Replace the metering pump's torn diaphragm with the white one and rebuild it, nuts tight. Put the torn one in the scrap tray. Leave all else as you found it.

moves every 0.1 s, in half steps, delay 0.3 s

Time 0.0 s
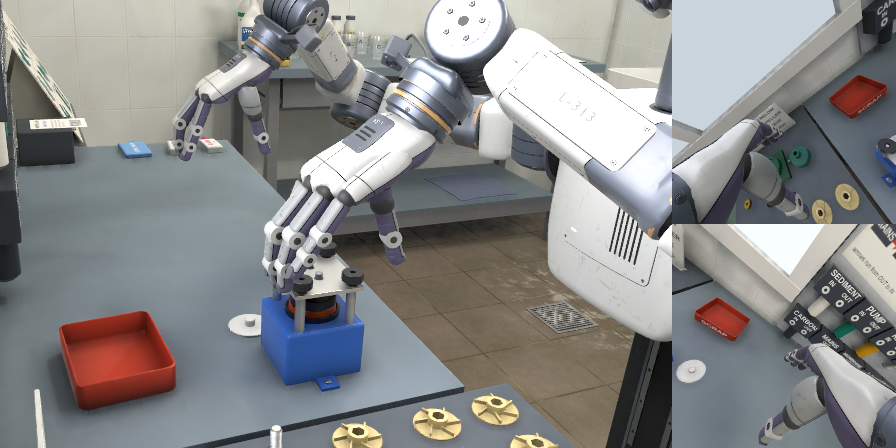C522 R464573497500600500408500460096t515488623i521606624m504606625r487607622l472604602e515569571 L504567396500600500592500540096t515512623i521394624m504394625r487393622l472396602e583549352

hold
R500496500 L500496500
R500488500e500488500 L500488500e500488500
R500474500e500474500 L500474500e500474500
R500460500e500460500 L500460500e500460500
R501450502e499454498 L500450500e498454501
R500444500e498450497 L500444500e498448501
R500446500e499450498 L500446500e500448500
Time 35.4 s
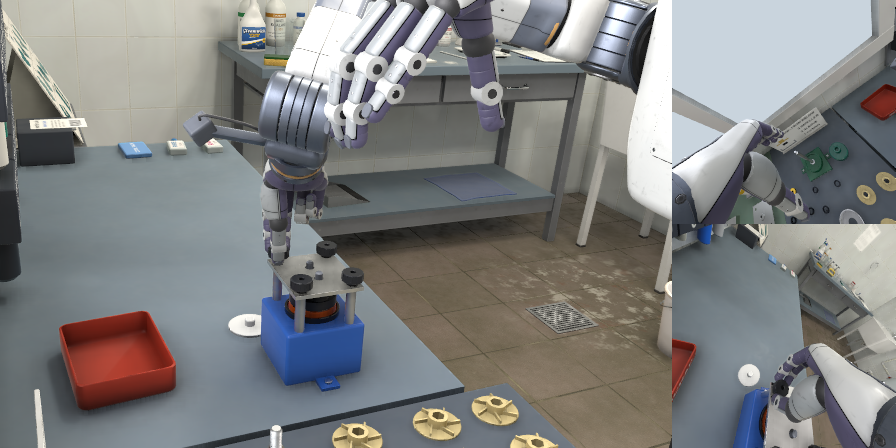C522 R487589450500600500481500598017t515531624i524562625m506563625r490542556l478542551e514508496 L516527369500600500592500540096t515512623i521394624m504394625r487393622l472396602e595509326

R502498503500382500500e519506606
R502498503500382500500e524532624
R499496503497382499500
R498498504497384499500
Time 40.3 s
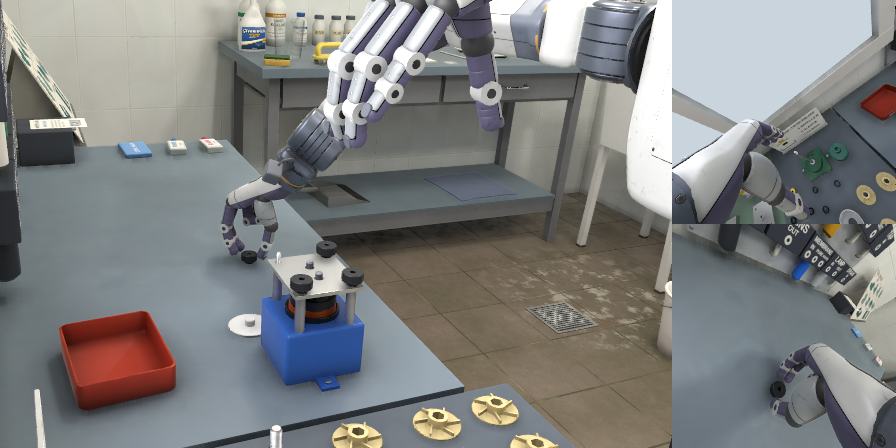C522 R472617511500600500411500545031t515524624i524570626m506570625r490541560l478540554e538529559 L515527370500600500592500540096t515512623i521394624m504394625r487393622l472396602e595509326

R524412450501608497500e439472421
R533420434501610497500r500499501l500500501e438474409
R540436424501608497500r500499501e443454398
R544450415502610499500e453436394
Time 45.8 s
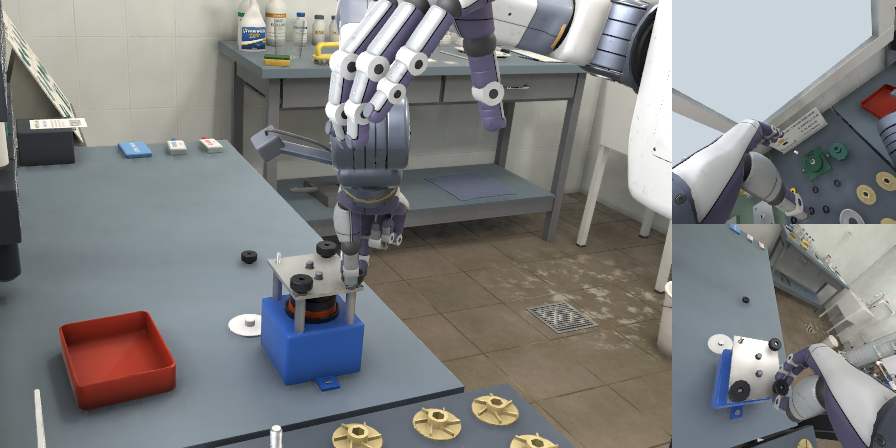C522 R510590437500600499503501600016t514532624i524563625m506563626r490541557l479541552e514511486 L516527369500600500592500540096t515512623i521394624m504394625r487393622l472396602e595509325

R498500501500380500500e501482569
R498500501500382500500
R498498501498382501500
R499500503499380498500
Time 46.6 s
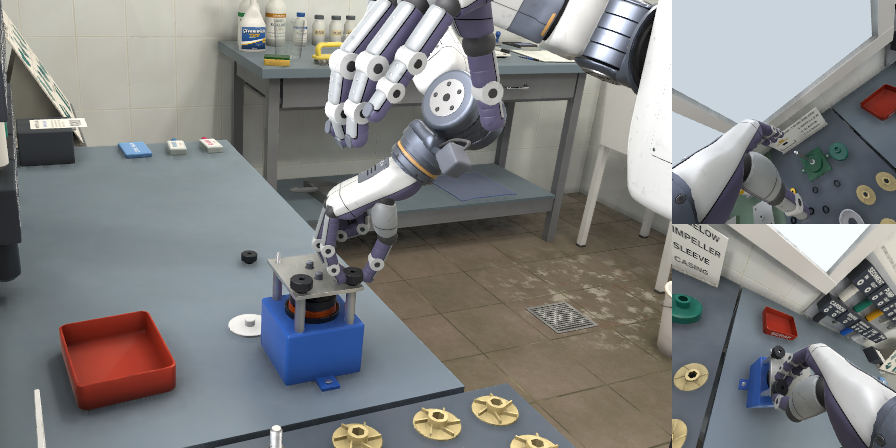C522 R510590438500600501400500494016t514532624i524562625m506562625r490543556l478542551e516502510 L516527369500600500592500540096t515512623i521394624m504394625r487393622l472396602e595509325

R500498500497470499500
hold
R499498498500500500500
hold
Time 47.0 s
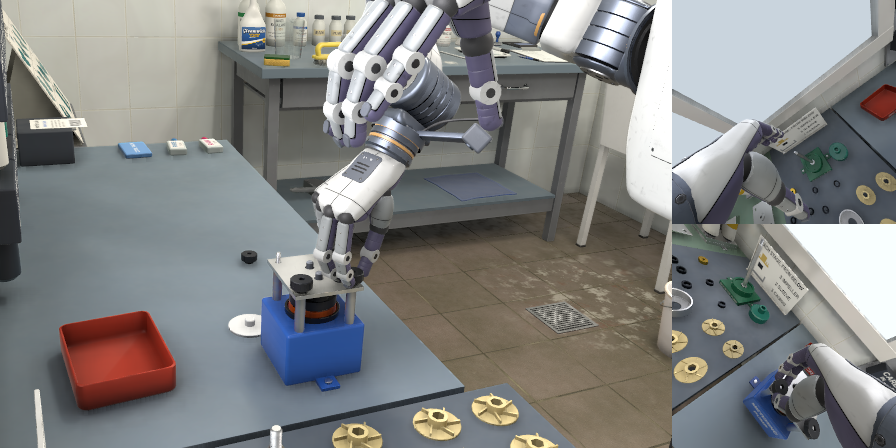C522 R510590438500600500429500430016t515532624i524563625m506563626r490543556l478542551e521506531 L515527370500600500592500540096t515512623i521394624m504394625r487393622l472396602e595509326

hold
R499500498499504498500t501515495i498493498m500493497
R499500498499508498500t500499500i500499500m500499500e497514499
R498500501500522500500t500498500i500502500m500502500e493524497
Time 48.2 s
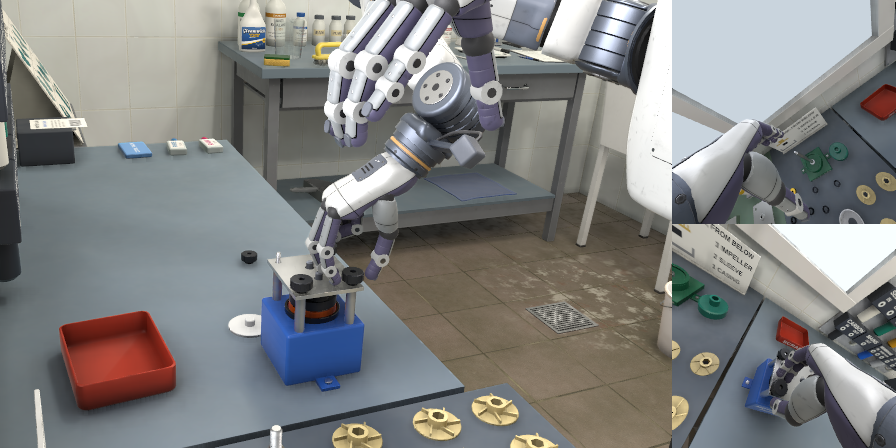C522 R510590438501600499401500489030t515525624i524570625m506569626r490540559l478540554e515511516 L515527370500600500592500540096t515512623i521394624m504394625r487393622l472396602e595509326

R500502500502622499500r500500502l500500502e508476415
R499496498502620499500r500500502e511474430
R499498498502620499500r500500502
R497500499500620500500
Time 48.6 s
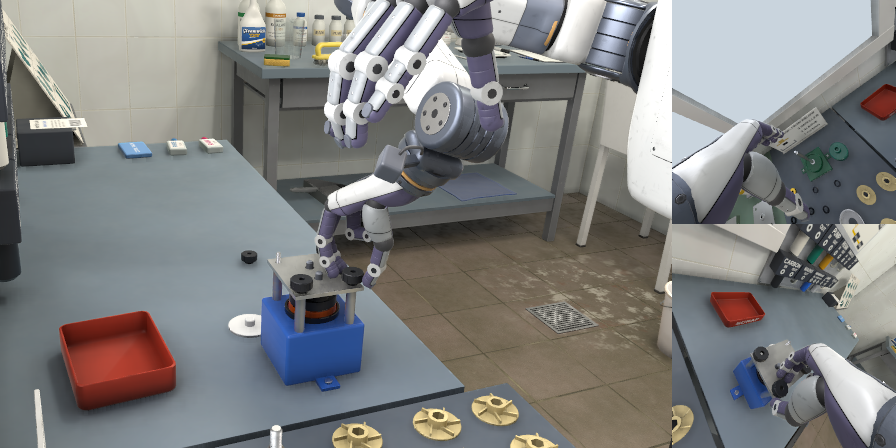C522 R510590438500600499425501566030t515525624i523569625m506569625r490540563l479539558e513512496 L515527369500600500592500540096t515512623i521394624m504394625r487393622l472396602e595509325

R497502502500618500500e495528496
R498500501500620500500
R498500501500620500500
R501500502500620500500
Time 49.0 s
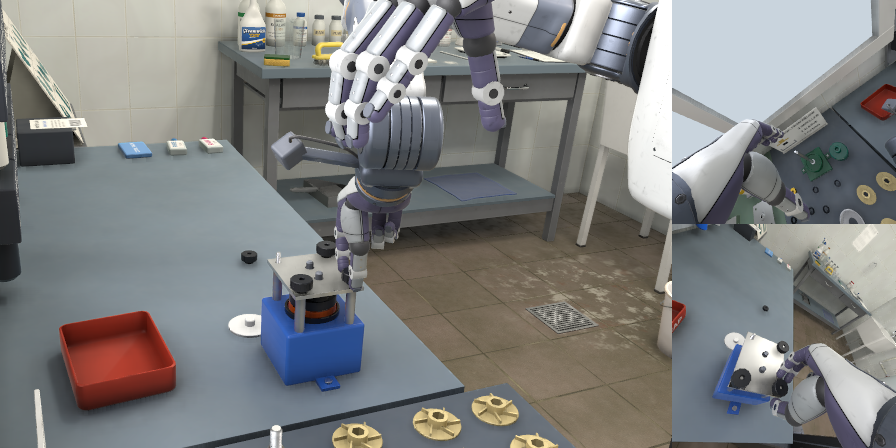C522 R510590437500600500499500600030t515525624i523569625m506569625r490540565l479539560e514511486 L516527369500600500592500540096t515512623i521394624m504394625r487393622l472396602e595509325

R499500503500620500500
R499500503498618501500
R499502503498618501500
R499500503498618501500
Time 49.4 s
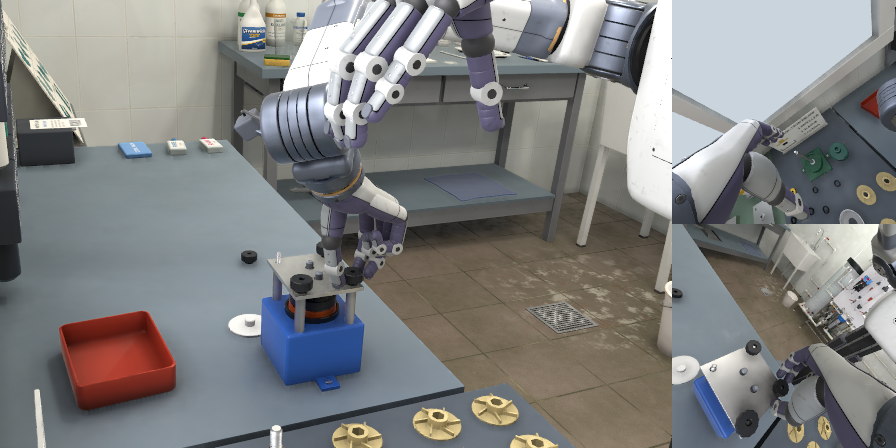C522 R510590438500600500574500567030t515525624i523569625m506569625r490540566l479539560e512516491 L516527369500600500592500540096t515512623i521394624m504394625r487393622l472396602e595509326

R501500502499620498500
R501498502498618501500
R501500502498618501500
R501500502498620501500e535468595
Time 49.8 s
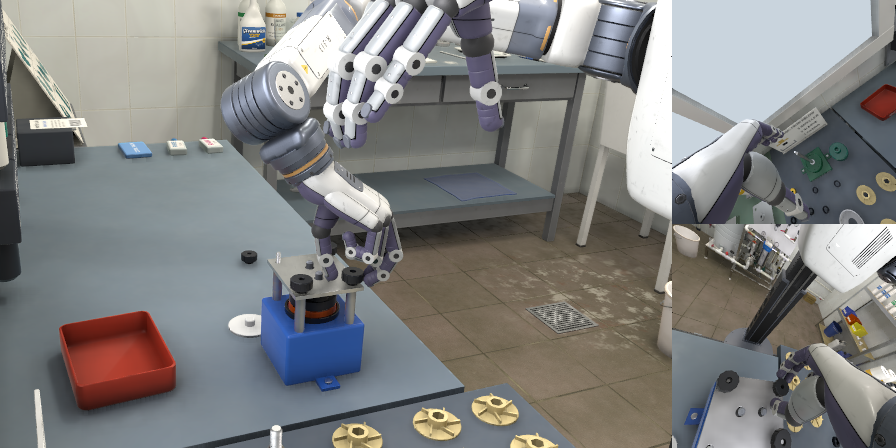C522 R509590438500600501600501490030t515525624i523569625m506569625r490540566l479539560e512518507 L515527369500600500592500540096t515512623i521394624m504394625r487393622l472396602e595509326

R504500502498612501500
R504498499498572501500
R504498499497530499500
hold
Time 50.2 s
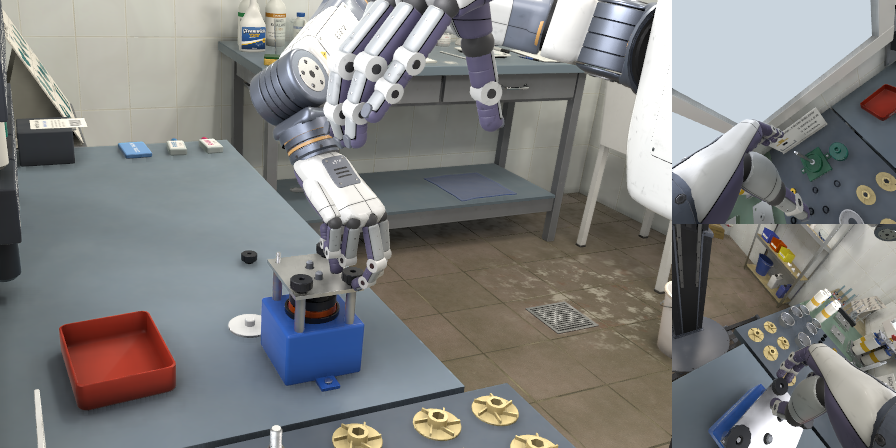C522 R509590438500600501560501420030t515525624i523569625m506569625r490540566l479539560e518515527 L515527370500600500592500540096t515512623i521394624m504394625r487393622l472396602e595509325

hold
hold
hold
hold
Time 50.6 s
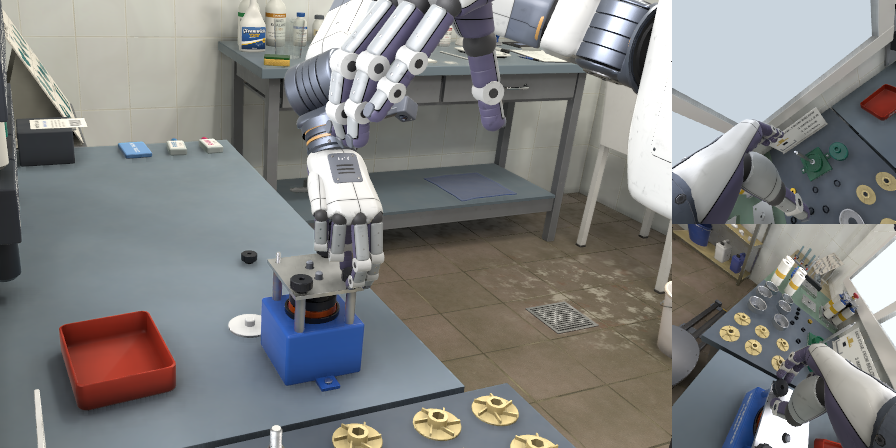C522 R510590438501600500531500405030t515525624i523569625m506569625r490540566l479539560e521511533 L516527369500600500592500540096t515512623i521394624m504394625r487393622l472396602e595509325

R500500500501500502500
R500502500
hold
hold
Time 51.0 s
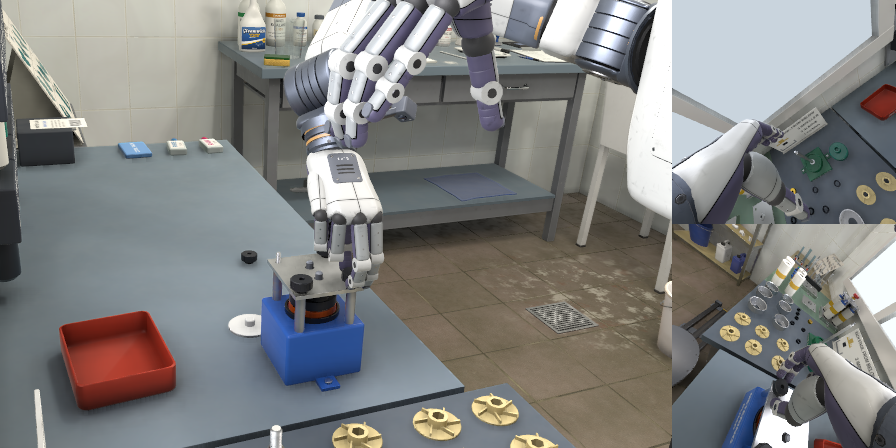C522 R510590438501600500531500405030t515525624i523569625m506569625r490540566l479539560e521511533 L516527370500600500592500540096t515512623i521394624m504394625r487393622l472396602e595509325

hold
R500500500500498500500t500504500i500496500m500496500
hold
R500500500500496500500t500504500i500495500m500496500
R500500500500492500500t500504500i500495500m500501500
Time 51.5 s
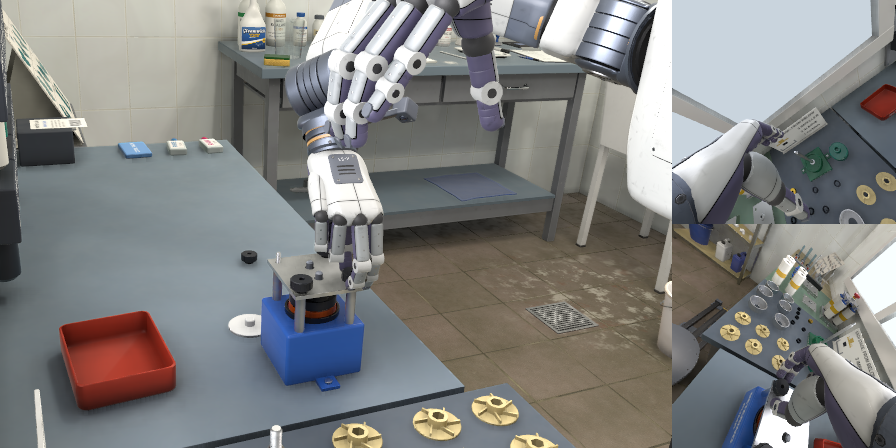C522 R510590438500600500531500405029t515525624i523569625m506569625r490540566l479539560e521510532 L516527369500600500592500540096t515512623i521394624m504394625r487393622l472396602e595509325

R499500503500480500500t500504500i501500500m500501500
R499500503500460500500t500504500i500501500
R498500501500428500500t500506498i499494498m500496499l500500499
R499500498500400500500t501513496i498488497m499491497r500500497l500500497
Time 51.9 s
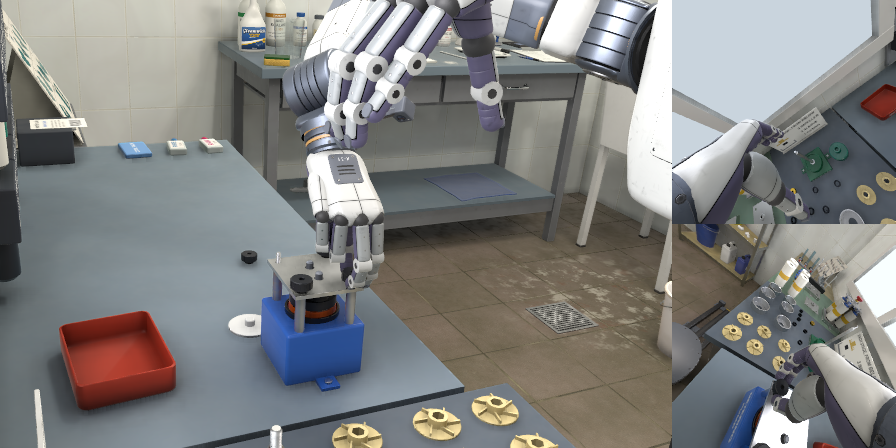C522 R510590438500600500536500407021t515529624i524565626m506566625r490540566l479539560e520511532 L516527369500600500592500540096t515512623i521394624m504394625r487393622l472396602e595509325

R498502497502384499500t501516494i498487496m499489496l501500497
R499500498502380499500t501512496i499491497m500492497r500500497
R500500500500378500500t501514495i499490497r500500497l501501498e480504395
R500500500500380500500t501517494i498490497m500492497l500500498
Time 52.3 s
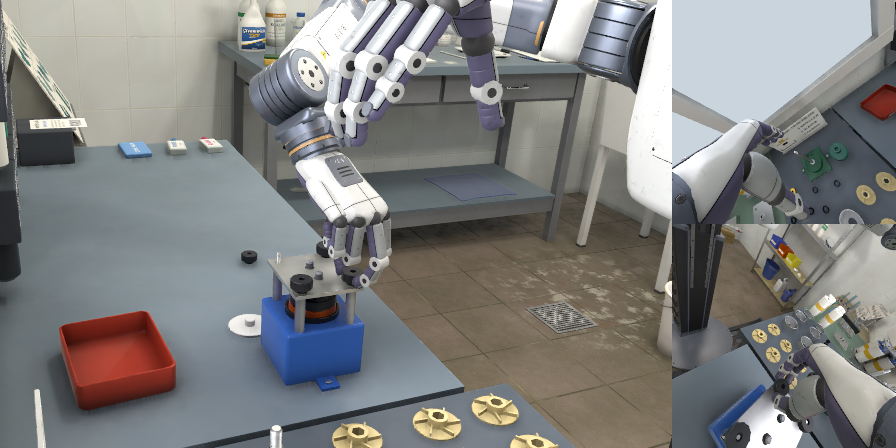C522 R510590438500600500579500438017t516532624i524563625m506565625r490540564l479539558e517516525 L515527370500600500592500540096t515512623i521394624m504394625r487393622l472396602e595509326

R500500500503382501500t501520493i498489497m500491497r500500497l500500498
R502500499503382501500t500513496i498493498m500494498r500500497l500500498
R502498499500380500500t500515495i499492497m500494498l500501498
R500498500500380500500t501518494i499491497m500493497r500501498l500501498e506478445
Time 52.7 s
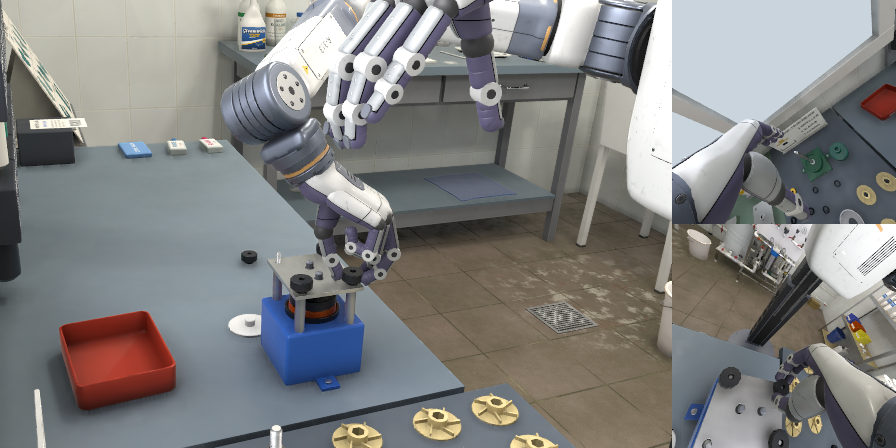C522 R510590438500600499598500517017t516532624i524562625m506564624r490540561l479540555e512518505 L515527369500600500592500540096t515512623i521394624m504394625r487393622l472396602e595509326

R502500499501380502500t501520493i498490497m500492497l500501498e511454449
R502498499501380502500i498490497r499501498e513446462
R503498501500382500500t501518494i498491497m500493497r499501499l500501499
R501500502500380500500t501520493i499489497m500492497
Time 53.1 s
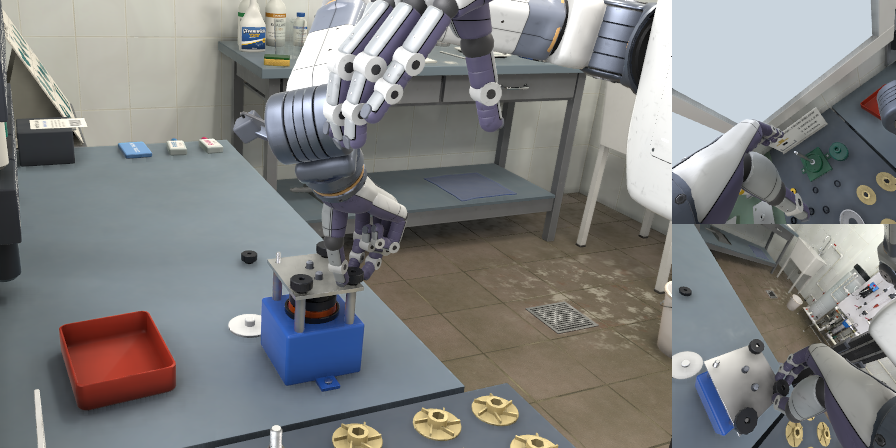C522 R509590438500600499553500585017t515531624i524562625m506564625r490541558l479541552e512517490 L515527369500600500592500540096t515512623i521394624m504394625r487393622l472396602e595509326

R501500502500382500500r500502499e506466515
R501498502500382500500i498490497
R501498502500382500500e502478549
R501500502500380500500
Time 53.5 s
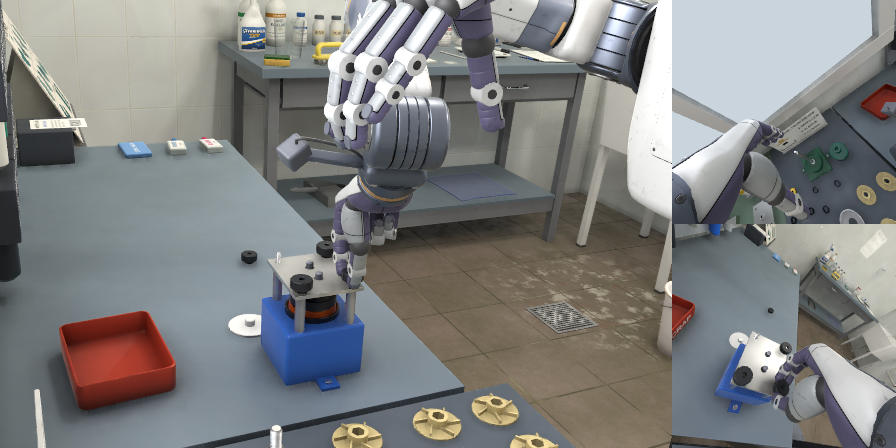C522 R510590437500600500472500596017t516531624i524562625m506564624r490542557l478542551e514508486 L515527369500600500592500540096t515512623i521394624m504394625r487393622l472396602e595509325

R502500503500380500500
R501498504500382500500
R501500504500382500500
R501500504499382498500e517528636
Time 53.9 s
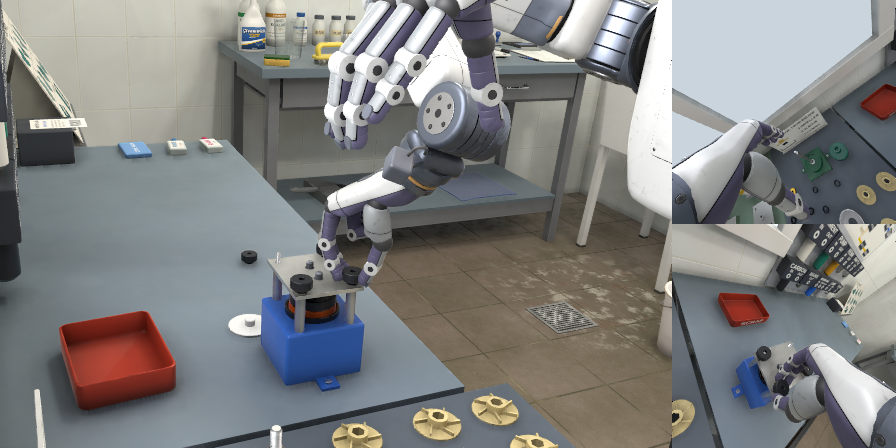C522 R510590437500600500410500544017t516531624i523562625m506564625r490543556l478542551e515503495 L515527369500600500592500540096t515512623i521394624m504394625r487393622l472396602e595509325

R501500504499382498500
R499500506497390499500
R499498503497426499500t499519493
R498498501497470499500
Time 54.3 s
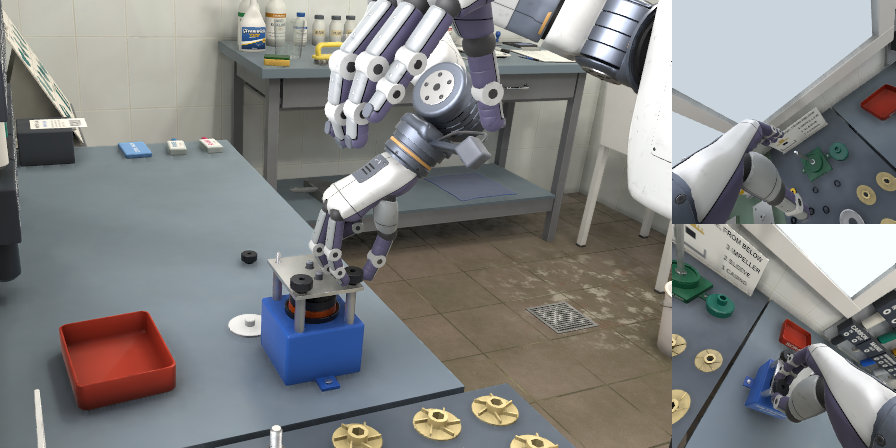C522 R510590438500600501407501463017t516532624i523563626m506564625r490543556l478542551e517503516 L516527369500600500592500540096t515512623i521394624m504394625r487393622l472396602e595509325

hold
hold
hold
Rt500510497i499494498m500495498e501508504
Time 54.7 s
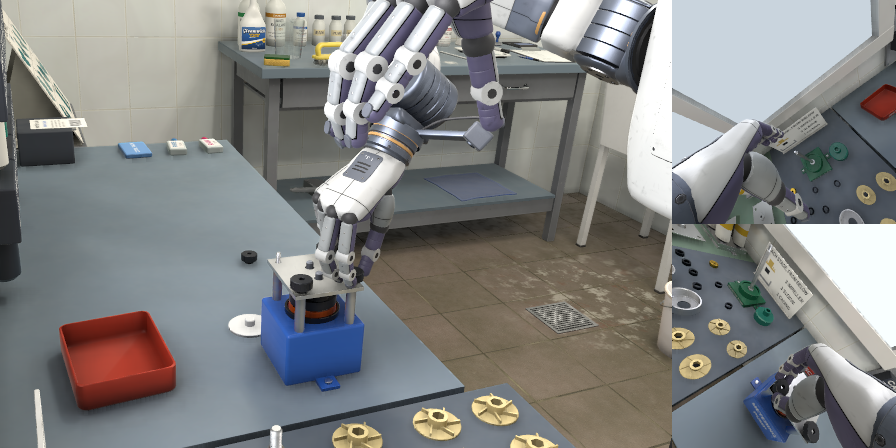C522 R511590438499600500431500427017t515532624i524563626m506564625r490543556l478542551e521505531 L516527369500600500592500540096t515512623i521394624m504394625r487393622l472396602e595509325

R497500502500508500500t500499500i500499500m500499500
R497500502500524500500t500498500i500502500m500502500e493524500
R498500501500544500500t500497500i500504500m500504500
R500502500502574499500t500497500i500504500m500504500
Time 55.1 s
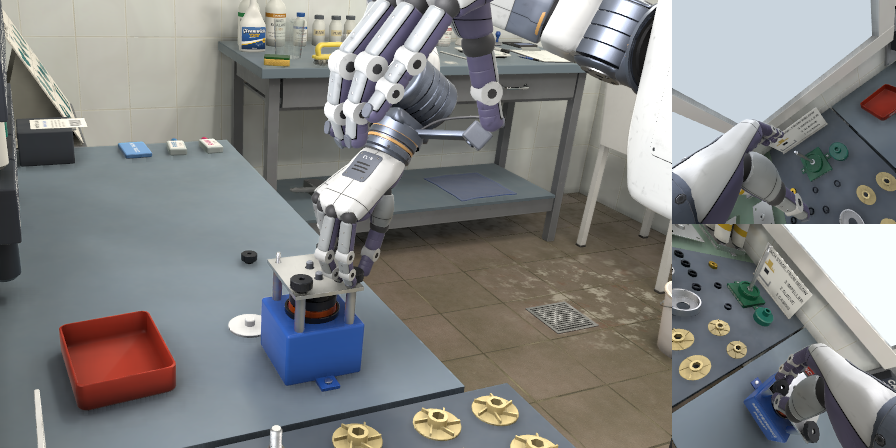C522 R510590438500600500430500428017t516531624i524563626m506564625r490543556l478542551e521505531 L516527369500600500592500540096t515512623i521394624m504394625r487393622l472396602e595509325

R499500498500600500500m500502500
R501500497500616500500t500498500i500502500r500499502l500499501e467506384
R501500497500620500500r500498504l501498503
R502500496502620499500t499498500r500497505l501498505e484500380
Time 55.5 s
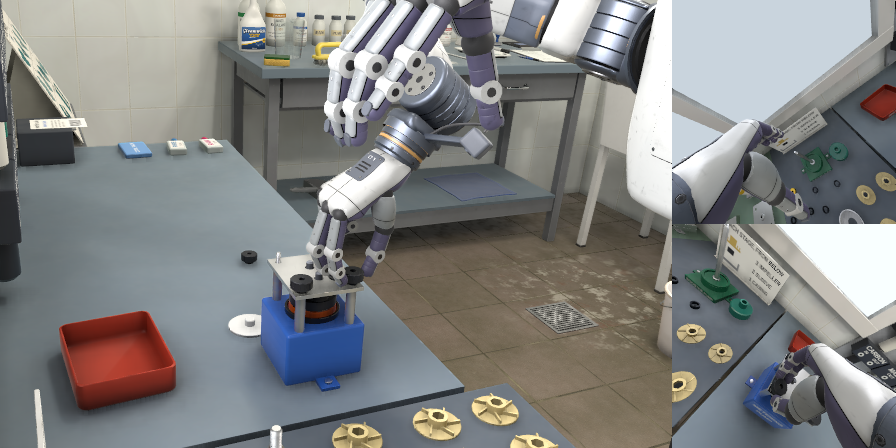C522 R510590439500600500409500459025t516528624i524567626m506568625r490543556l478542551e519509527 L515527370500600500592500540096t515512623i521394624m504394625r487393622l472396602e595509326

R502502499502620499500r500499506l500500504
R500500500503622501500l500500502e498500405
R500502500502620499500r500501503l500500502e505486419
R498498497500620500500r500500502e502506443
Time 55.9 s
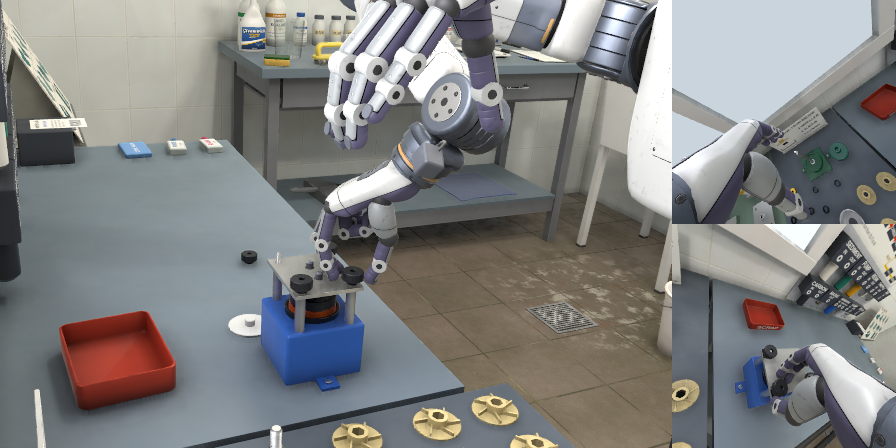C522 R510590438500600499408501540028t515526624i524569626m506568625r490540561l479540555e513511505 L516527369500600500592500540096t515512623i521394624m504394625r487393622l472396602e595509325

R499498498500622500500r500500502l500500502
R500500500502620499500
R498502501500618500500
R498502501500620500500l501500501
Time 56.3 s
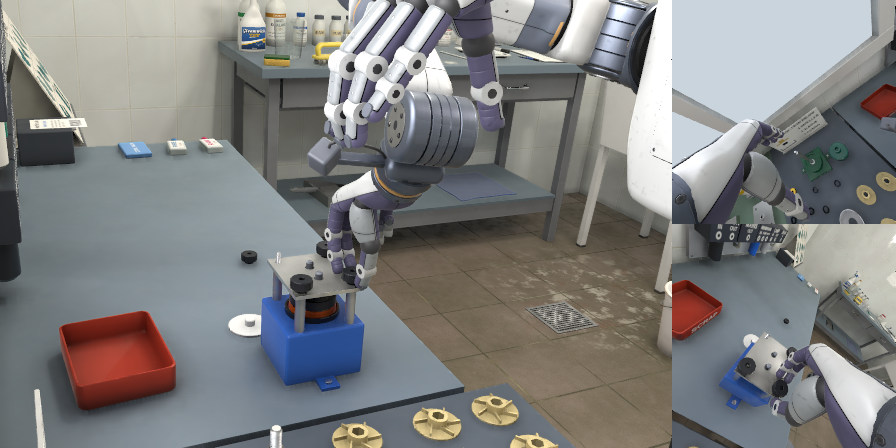C522 R510589438500600499468501595029t515525624i524569626m506568625r490541565l478540558e513510489 L516527369500600500592500540096t515512623i521394624m504394625r487393622l472396602e595509326

R498500501500618500500
R498500501500618500500e496516544
R498500501500620500500l500499501
R499500503500620500500
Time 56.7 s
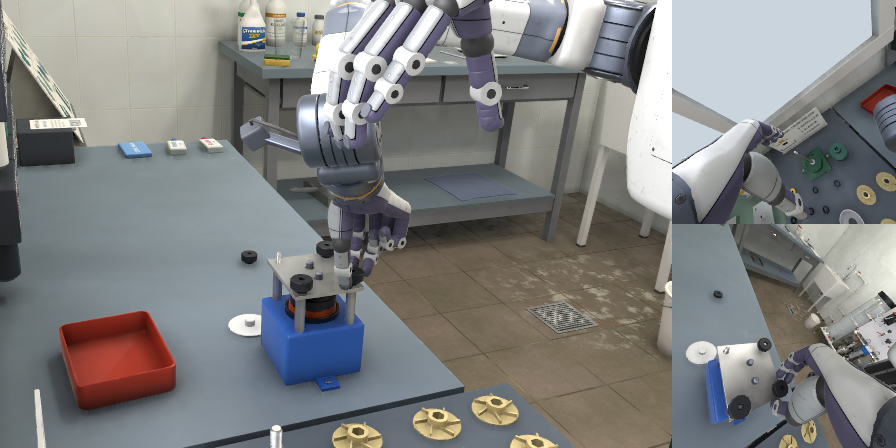C522 R510590438500600500549500587029t515525624i524569626m506568625r490541566l479540559e512518489 L515527369500600500592500540096t515512623i521394624m504394625r487393622l472396602e595509326

R499500503498618501500
R499500503498620501500e510496600
R501500502498620501500
R501500502498620501500
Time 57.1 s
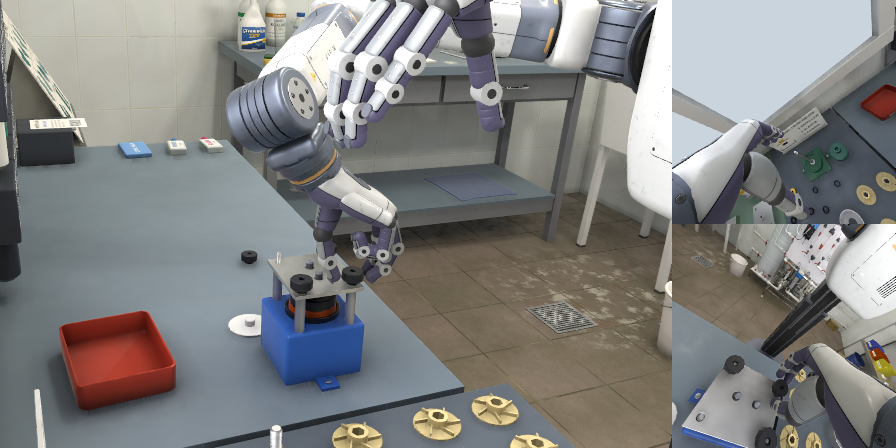C522 R510590438500600501598500522029t515525624i524569626m506568625r490541566l479539560e512521499 L515527369500600500592500540096t515512623i521394624m504394625r487393622l472396602e595509325

R502500503498618501500
R502500503498618501500
R504500502498610501500
R504498499497574499500
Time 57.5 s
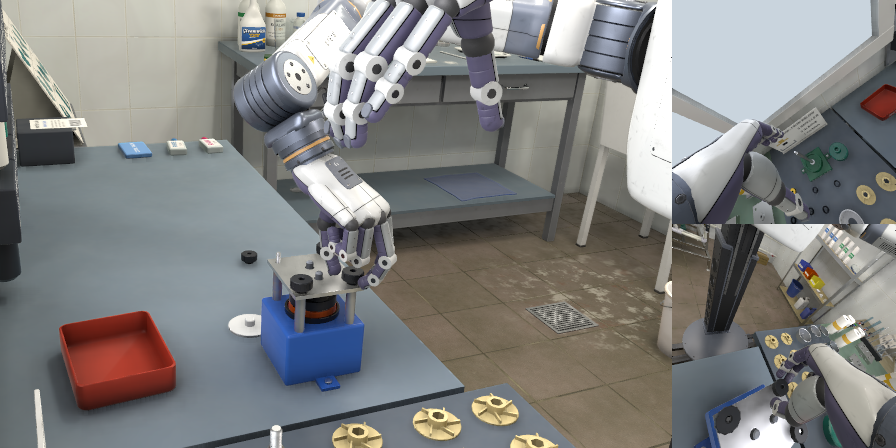C522 R509590438500600501582501442029t515525624i524569626m506568625r490541566l479539560e514520519 L515527369500600500592500540096t515512623i521394624m504394625r487393622l472396602e595509325

hold
hold
hold
hold
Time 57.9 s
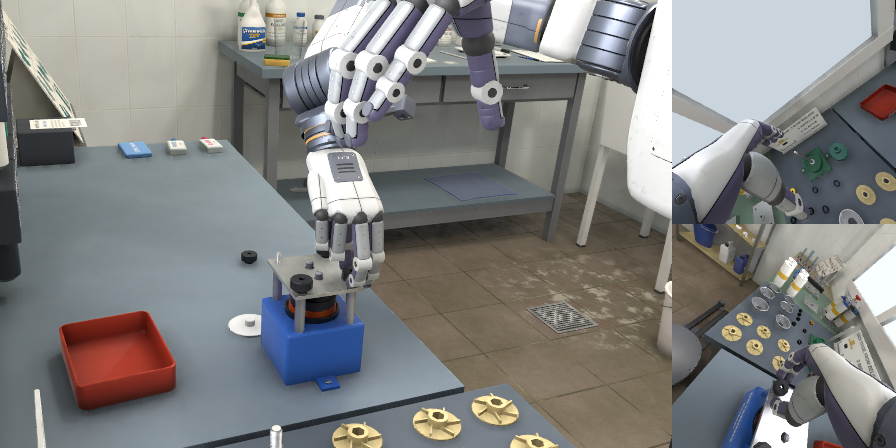C522 R510589438501600500532500405029t515525624i524569626m506568625r490541566l479539560e520516534 L516527370500600500592500540096t515512623i521394624m504394625r487393622l472396602e595509325

hold
Rt500503500i500494499m500496500
R498500501501498502500t500504500
R498502501501496502500i500494499m500496500
